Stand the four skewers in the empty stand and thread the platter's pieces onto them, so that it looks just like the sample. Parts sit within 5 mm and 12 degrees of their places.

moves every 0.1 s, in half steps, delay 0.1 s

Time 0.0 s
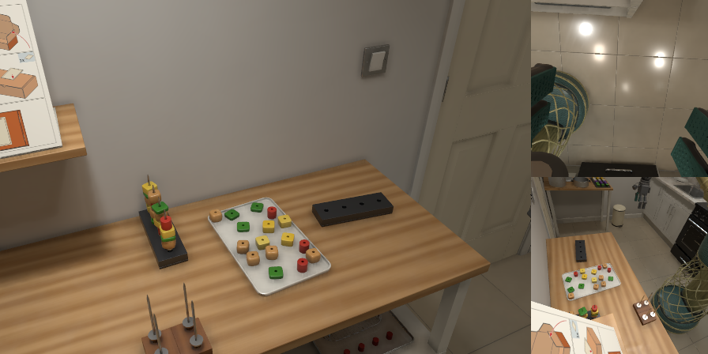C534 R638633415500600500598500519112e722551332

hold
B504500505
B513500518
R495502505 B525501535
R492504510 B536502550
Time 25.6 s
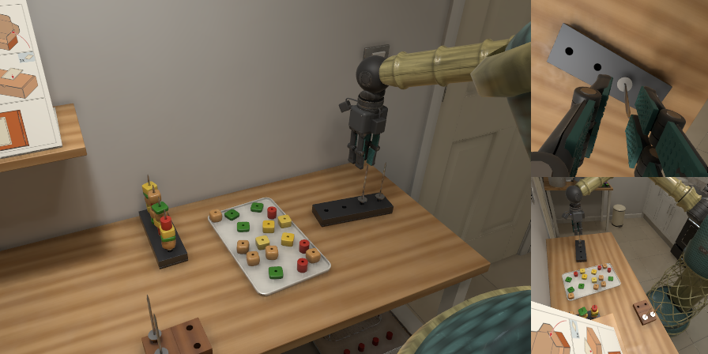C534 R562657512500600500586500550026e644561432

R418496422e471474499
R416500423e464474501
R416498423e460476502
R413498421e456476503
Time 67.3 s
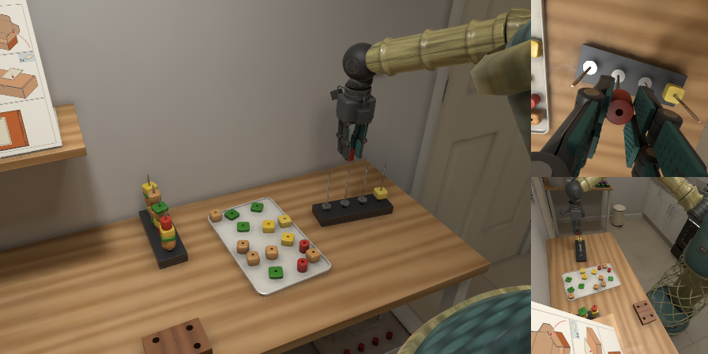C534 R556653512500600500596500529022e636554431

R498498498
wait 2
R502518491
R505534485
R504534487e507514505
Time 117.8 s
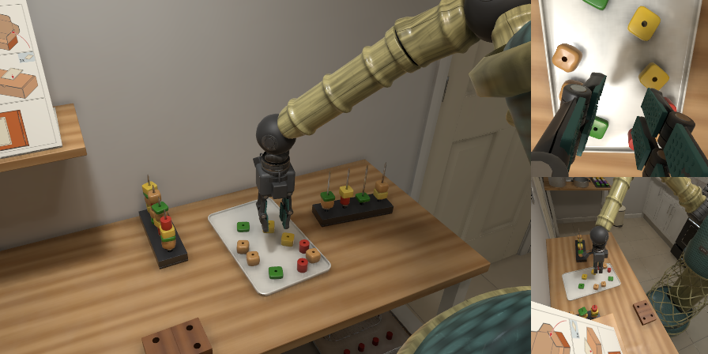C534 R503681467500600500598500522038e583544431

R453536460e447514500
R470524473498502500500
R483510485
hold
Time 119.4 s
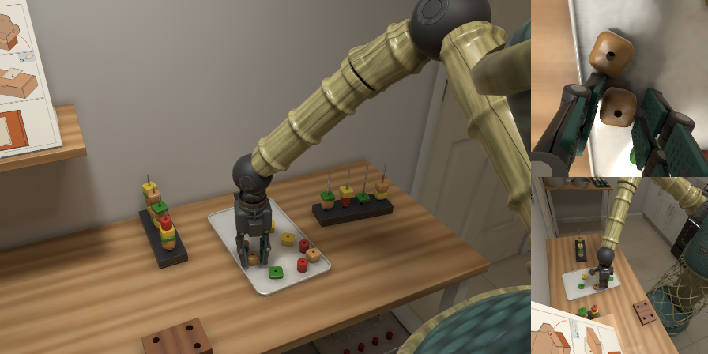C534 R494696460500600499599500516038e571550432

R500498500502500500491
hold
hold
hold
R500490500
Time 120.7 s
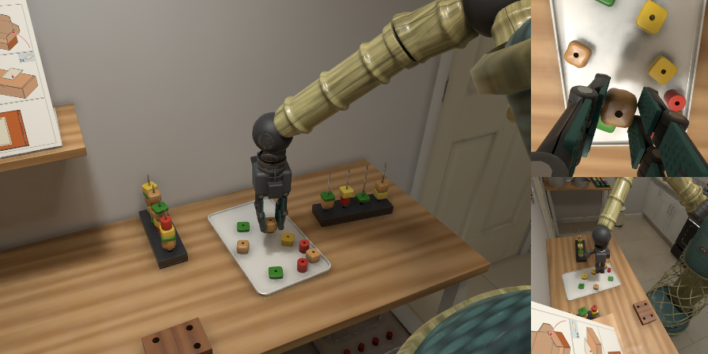C534 R509673471500600500598500519030e595539429

R576446554500496498500e578496495
R574448557500496498500e572494492
R577450558500496498500e570498492
R577454558500496500500e566502493
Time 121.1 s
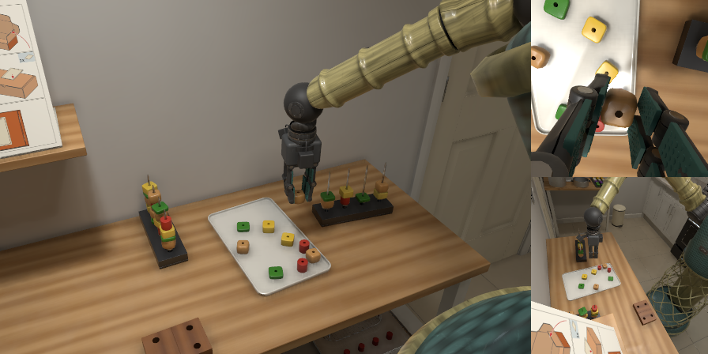C534 R525662484500600500598500522030e612539428

R581460560502496500500e562506494
R581470562502496500500e558512497
R584482563500496498500e553520500
R586492565500496498500e547526503
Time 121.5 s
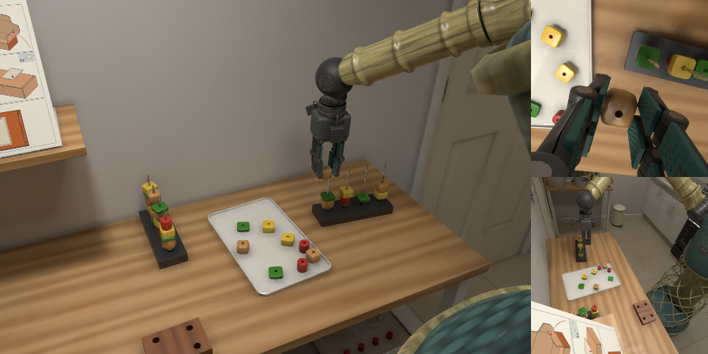C534 R543654497499600500597501525030e626542427

R586498565500496498500e545526503
R581498562502496500500e540526504
R574498553502496500500e533524504
R555498540
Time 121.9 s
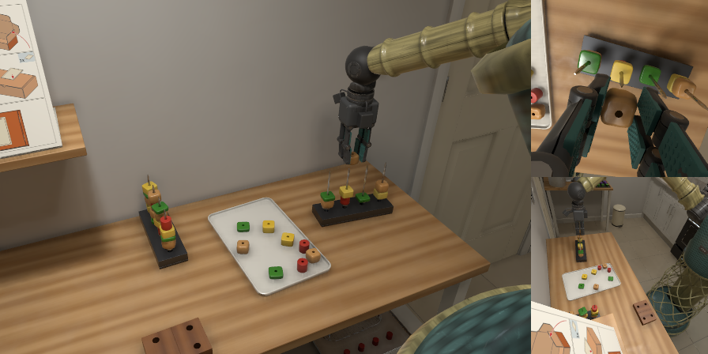C534 R561653511500600500596501528030e635548428

R536498528502498498500
R519498515
hold
R500498498500500500500
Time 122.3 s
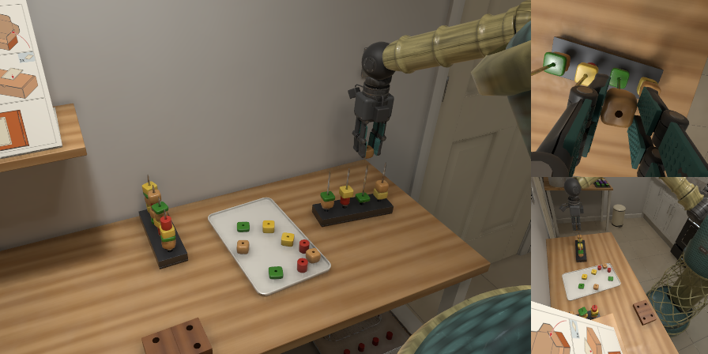C534 R568653516500600500596500529030e636549428

hold
hold
R502516491
R505532483
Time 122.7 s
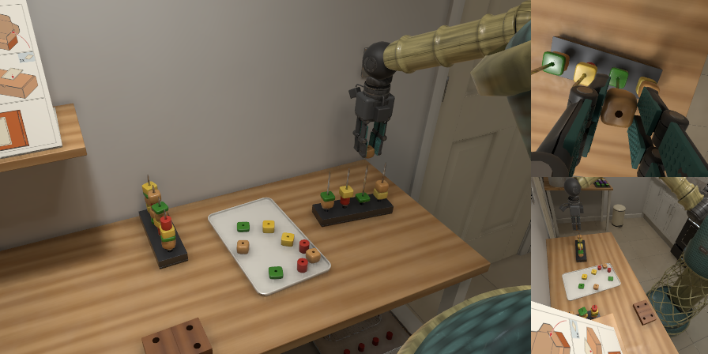C534 R569655516500600500596500529030e637549428

R503532485
R501524494
R500522498e504514507
R498528498
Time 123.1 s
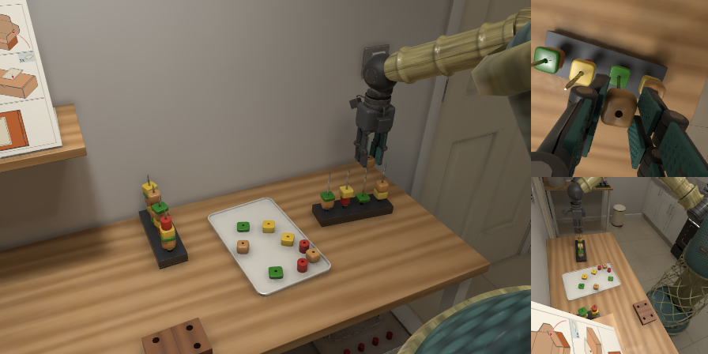C534 R569661514500600500596500529030e637551429

R500542498
R500554500
R500560500
R498560498e493530516
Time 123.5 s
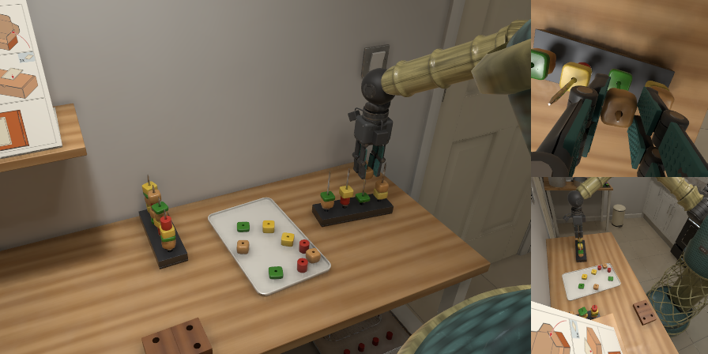C534 R569672514500600500596500529030e635555432

R500560498
R500556498
R500538498
R498518498
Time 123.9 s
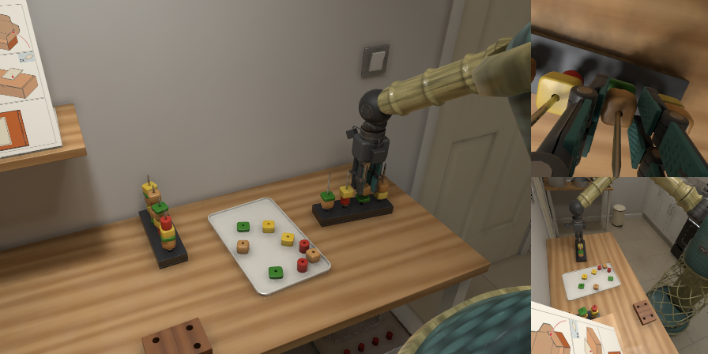C534 R569684514500600500596500529030e633561435

hold
hold
hold
hold
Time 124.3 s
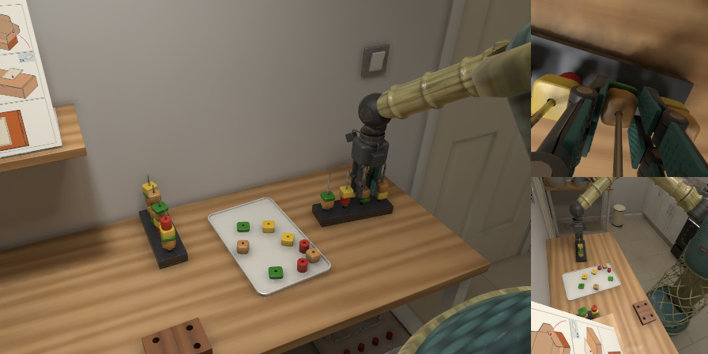C534 R569684514500600500596500529030e633561435

R500498500500500500509
hold
hold
R498500498
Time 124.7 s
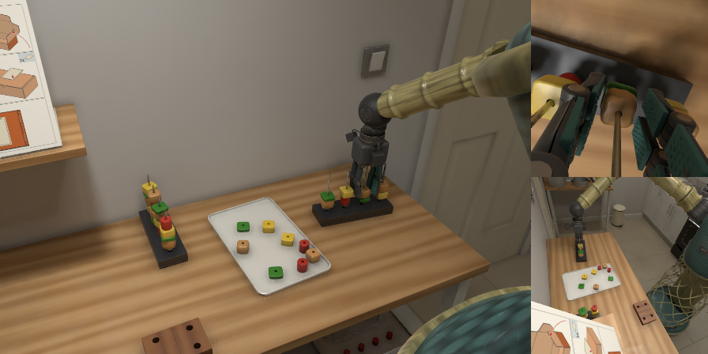C534 R569684514500600500596500529039e633561435

R498490498
R498470498
R500442498e515476485
R500416498e520468480
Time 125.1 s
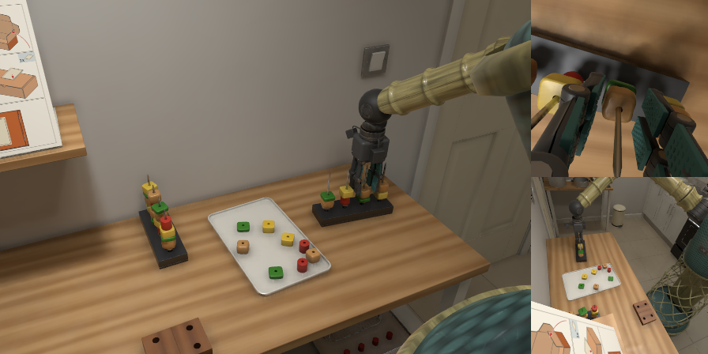C534 R569678514500600500596500529039e634558434

R491400498e513458475
R480402494500502500500e502456477
R455424486500506500500e481462485
R425454480500508498500e455470499
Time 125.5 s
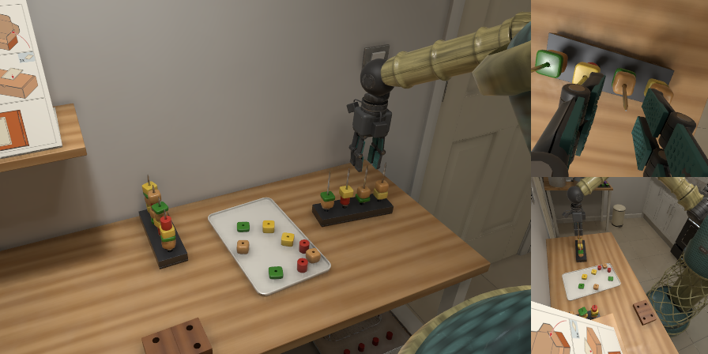C534 R565659513499600500596500527039e635550429

R403480474500508498500e434478507
R395494474500508500500e427484510
R397502473500508500500e427488510
R399504473500506500500e425492511
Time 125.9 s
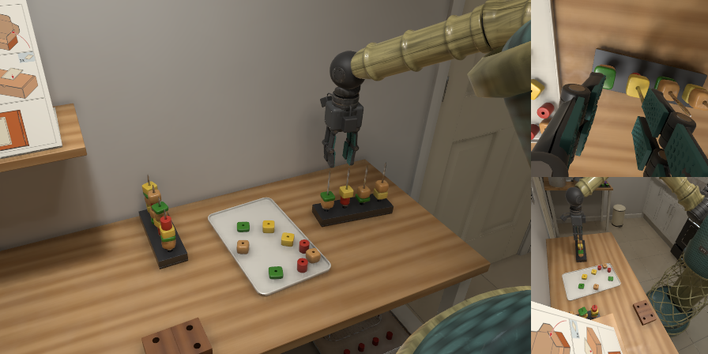C534 R544656507501600500598499521039e620546431

R397514473500506502500e425498511
R401526475500508502500e425506511
R405540474500508500500e423514513
R412550477500508500500
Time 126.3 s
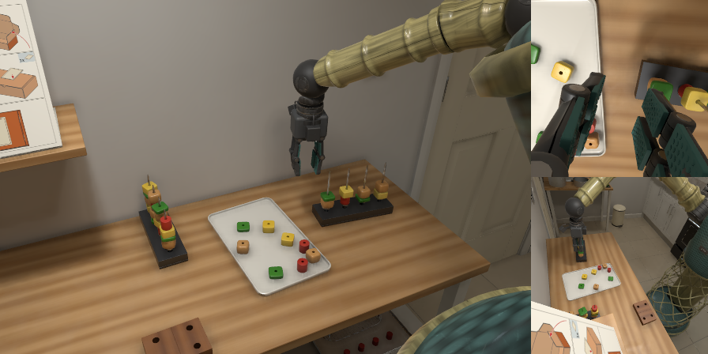C534 R522662502501600500599499516039e603547433

R416558478500508502500
R416562478500508502500
R418560477500508502500e425534513
R416562478500508500500e427540510
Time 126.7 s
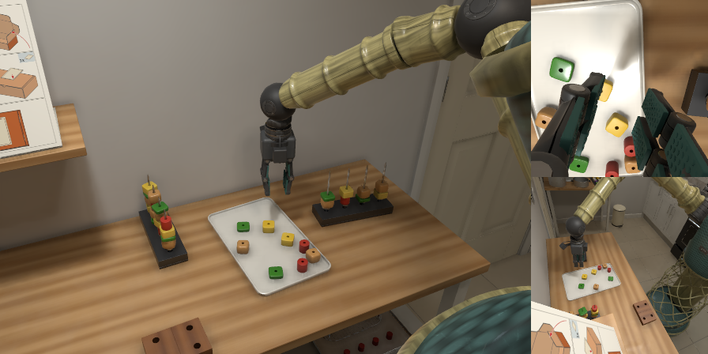C534 R504675497500600500600500510039e585553436

R423558480500506500500
R431552481500506502500
R446538486
R466524490502504502500
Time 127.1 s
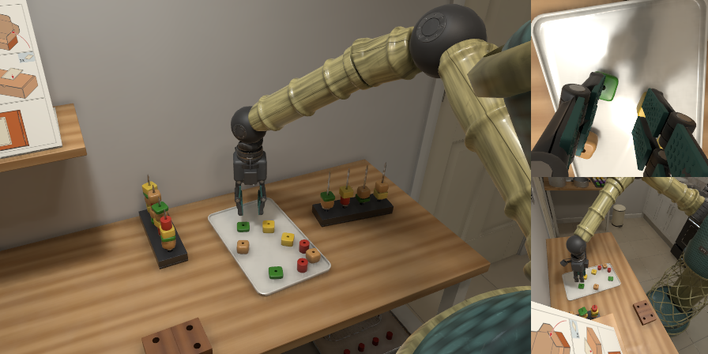C534 R489686493500600500600500506039e571560437

R482512493
R493504497
hold
hold
